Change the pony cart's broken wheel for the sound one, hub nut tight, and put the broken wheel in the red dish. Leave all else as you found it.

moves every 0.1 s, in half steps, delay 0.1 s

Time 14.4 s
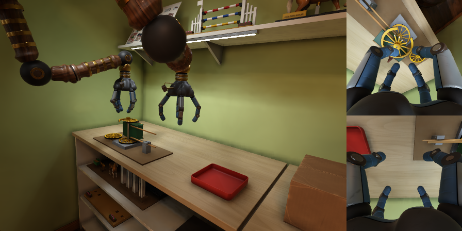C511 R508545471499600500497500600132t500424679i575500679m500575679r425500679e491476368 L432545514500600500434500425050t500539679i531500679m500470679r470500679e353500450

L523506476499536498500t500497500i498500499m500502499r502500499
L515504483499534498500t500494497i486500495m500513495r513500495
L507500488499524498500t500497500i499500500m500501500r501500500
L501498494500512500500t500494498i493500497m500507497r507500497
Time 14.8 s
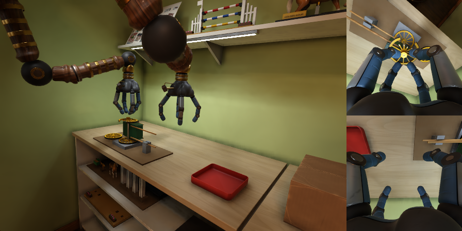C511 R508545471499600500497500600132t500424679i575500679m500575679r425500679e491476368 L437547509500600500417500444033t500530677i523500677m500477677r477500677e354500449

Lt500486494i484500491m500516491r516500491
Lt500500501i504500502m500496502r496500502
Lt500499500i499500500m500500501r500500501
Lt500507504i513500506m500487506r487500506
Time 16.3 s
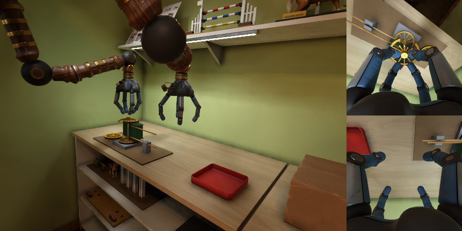C511 R508545471499600500497500600132t500424679i575500679m500575679r425500679e491476368 L437546508500600500416500446034t500527679i527500679m500473678r473500678e354500449

R510498475499504498500 L516498485500504500500 B502501510
R513498471499506498500 L519498481500506500500 B502501513
R514500466500506500500 L522500479500506500500 B502500515
R516500460500506500500 L524498478502506499500 B502500516
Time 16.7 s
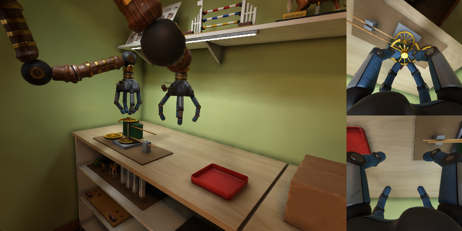C511 R508545471500600500497500600132t500424679i575500679m500575679r425500679e491478368 L437546508500600500415500447034t500527679i527500679m500473678r473500678e354499450

R519498457500506500500 L527498475502506499500 B503501517
R522498453500508500500 L530498472500508500500 B503501519
R520498453500508500500e500506466 L532500471500510500500 B504501521
R521498450497508499500 L533498472499508498500 B504501522
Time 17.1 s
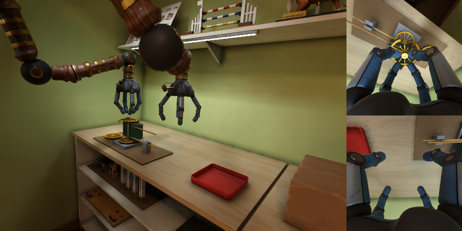C511 R508545470499600501497499600132t500424679i575500679m500575679r425500679e490481367 L437546508499600500415500447034t500527679i527500679m500473678r473500678e353499451

R523498448497510499500 L535498471499508498500 B504502522
R523498447500510500500 L536500469500510500500 B503501523
R523498445500508500500 L535498466500510500500 B503501523
R523498444498508501500 L536496467499508498500 B504501523
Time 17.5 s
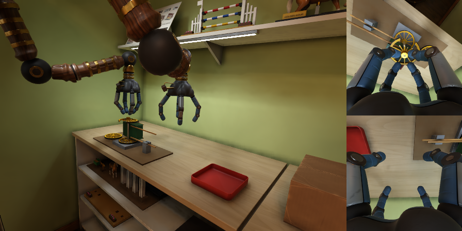C511 R508545471500600501497499600132t500424679i575500679m500575679r425500679e489484368 L437547508499600500415500447034t500527679i527500679m500473678r473500678e351498453

R524498444497510499500 L537498469499508498500 B504501523
R522500448499510498500e494506464 L536500471500510500500 B503501523
R522500451500508500500 L534500470500510500500 B503501522
R521496450498508501500 L532498470499508498500 B504501521
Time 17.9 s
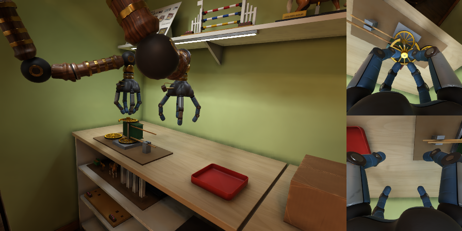C511 R508545471500600500497500600132t500424679i575500679m500575679r425500679e487486368 L437546508499600500415499447034t500527679i527500679m500473678r473500678e350497454

R520498453498508501500 L529498473499506498500 B504501520
R518498457500508500500 L528498474499508498500 B503501518
R515498460499506498500 L526498475500508500500 B502501517
R514498463498506499500 L523498479500506500500 B502501515
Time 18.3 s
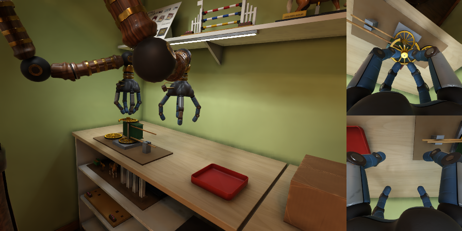C511 R508545471500600501497499600132t500424679i575500679m500575679r425500679e485488369 L437546509500600500415500447034t500527679i527500679m500473678r473500678e349496455

R514498467498506501500 L519498480499504498500 B502501514
R512498474500504500500 L517498485499504498500 B502501512
R507498480500504500500 L512498489500504500500 B502500509
R504498483 L508498492 B501500507
